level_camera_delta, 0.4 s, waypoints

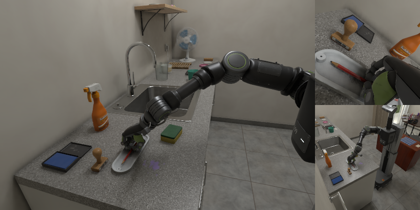R -118 439 562, -4 100 -8, -89 0 46, 0, tips 19 39 96, 24 56 96, 6 51 61, -12 47 56, -26 46 51. Camera 449, -2 41 91, 100 5 0

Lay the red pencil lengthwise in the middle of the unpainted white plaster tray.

R500495500500500500502t500497500i501503500m500500500r500500501l500500500
